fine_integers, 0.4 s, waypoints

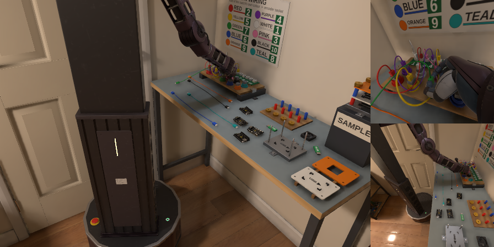R 346 -493 881, 63 35 -69, 50 -86 3, 3, tips 17 28 91, 15 49 92, 6 38 53, -9 36 47, -18 35 43. Base. Camera -1058 -228 1446, 85 -4 -53, -4 -100 1
34608,-49291,88112,-26339,-7240,-11384,283,1718,2769,9067,1543,4864,9164,564,3761,5303,-887,3588,4702,-1830,3518,4297,0,0,0

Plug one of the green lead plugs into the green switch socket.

34599,-49078,87575,-26594,-8025,-11298,0,1733,4686,7892,1919,3098,7975,565,3763,5295,-904,3609,4670,-1774,3441,4359,-8,5,0
